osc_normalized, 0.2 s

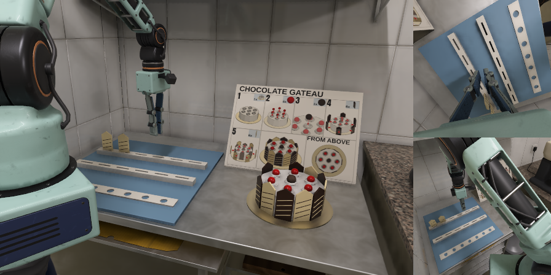R 447 344 952, 1 0 -100, -92 -39 -1, 12. Base. Camera -16 -477 1251, 60 73 -33, 78 -63 2

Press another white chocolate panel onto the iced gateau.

[-0.088, 0.332, 0.004, -0.011, 0.001, 0.098, 0.83, 0.000, 0.000, 0.000]
